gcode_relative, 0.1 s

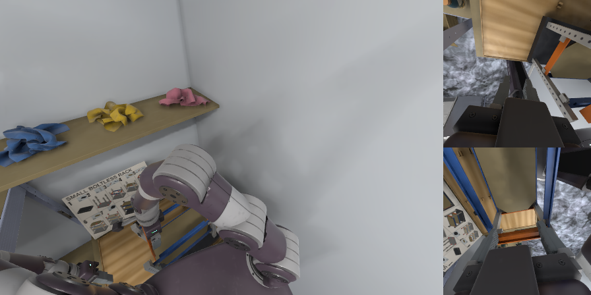R 280 175 343, -8 21 -97, -94 -34 0, 85. L 193 359 274, -14 -31 -94, 39 -89 23, 31. Base. Camera 20 -21 987, 69 -23 -69, -32 -95 0

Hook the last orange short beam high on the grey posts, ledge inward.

T1 G91 G1 X-0.5 Y0.9 Z-1.3 A0.0 B0.0 C0.0 S75.3
T2 G91 G1 X-1.2 Y0.4 Z-0.5 A0.3 B0.3 C-0.6 S31.1
